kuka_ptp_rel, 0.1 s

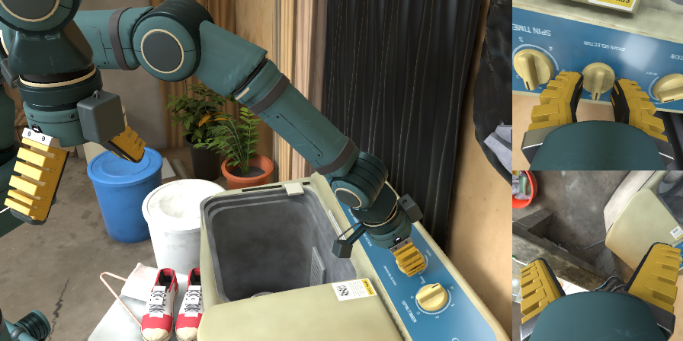R joints -29 32 2 99 -21 60 42, 496 24 1161, 0 0 -100, 0 100 0, 87. L joints 11 73 -23 55 -30 21 52, 741 441 860, 39 35 -85, -67 74 0, 36. Torso joints 190. Camera 855 -233 1431, -44 72 -53, 86 52 -1

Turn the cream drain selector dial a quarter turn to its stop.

L: PTP_REL {A1 0.21, A2 0.27, A3 0.13, A4 -0.45, A5 0.04, A6 0.11, A7 -0.16}
L: GRIP(34.4)
